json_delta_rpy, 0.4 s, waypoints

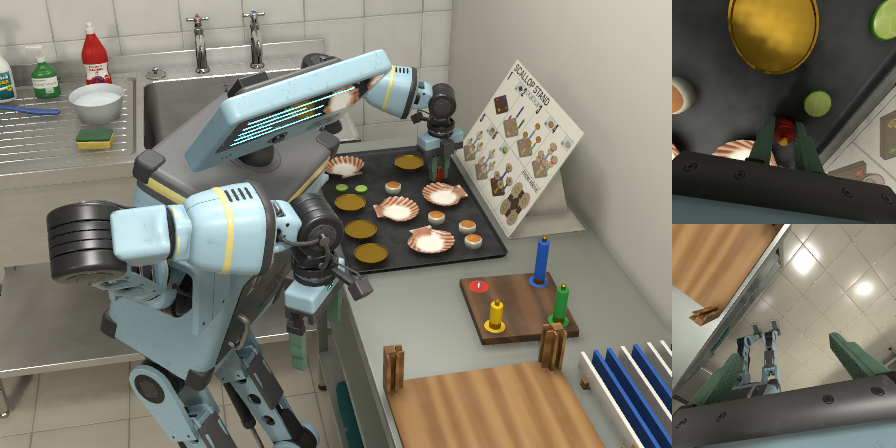R 333 -274 1190, 0 0 -100, 0 -100 0, 110. L 205 703 924, 1 0 -100, 63 78 1, 23. Base. Camera 807 -1209 2092, -35 76 -55, 91 42 -1

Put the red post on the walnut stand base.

{"left": {"position": {"x": 7.3, "y": -13.2, "z": 27.0}, "rotation": {"roll": 0.0, "pitch": 0.0, "yaw": 1.7}, "grip": 0.11}, "base": {"forward": -0.1, "left": 0.1, "turn_left": 0.0}}
